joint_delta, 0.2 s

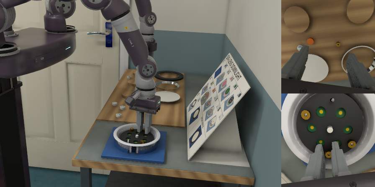R joints -23 55 31 65 1 28 -61, 478 -12 51, 0 1 -100, -99 12 0, 17. L joints 42 44 13 102 2 21 -54, 355 450 141, 1 -1 -100, 18 98 -1, 72. Torso joints 807. Base. Camera 718 -951 553, -25 90 -36, 96 28 4

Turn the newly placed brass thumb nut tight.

R500508494490495510218500 B500500500
